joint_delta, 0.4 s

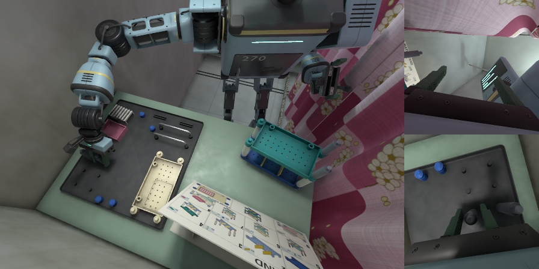R joints 113 84 -101 81 -97 54 -161, 500 -658 42, 39 -15 -91, -32 -95 2, 40. L joints -24 4 3 143 -11 51 104, 253 223 224, 55 -24 80, -81 9 58, 110. Torso joints 429. Base. Camera 741 -231 741, -46 -4 -89, -2 100 -3

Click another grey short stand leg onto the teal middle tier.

R499499500499501498499460
